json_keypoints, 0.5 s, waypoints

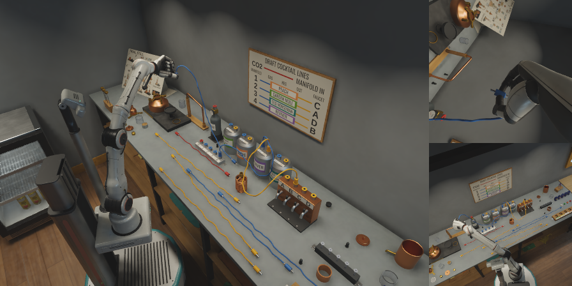R 501 571 1289, 87 10 -47, -11 99 1, 2, tips 25 51 153, 26 83 156, 9 64 88, -14 61 79, -32 60 72. Base. Camera 394 -1117 2029, 14 78 -61, 97 -22 -6
{"arm": {"points": [396.1, 558.1, 1345.4, 502.3, 559.8, 1288.5, 499.9, 581.3, 1288.8], "thumb": [25.3, 50.5, 153.5], "index": [25.7, 83.0, 155.9], "middle": [9.3, 63.9, 88.3], "ring": [-14.2, 61.1, 78.7], "little": [-31.9, 59.9, 72.1]}, "base": [0.0, 0.0, 0.000]}

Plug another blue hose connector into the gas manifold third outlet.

{"arm": {"points": [393.8, 550.2, 1356.1, 501.9, 556.7, 1303.4, 498.9, 576.7, 1303.6], "thumb": [29.0, 73.7, 141.3], "index": [30.3, 60.6, 142.5], "middle": [9.3, 63.2, 88.7], "ring": [-14.6, 61.0, 78.5], "little": [-30.5, 59.4, 71.8]}, "base": [0.0, -0.1, 0.000]}
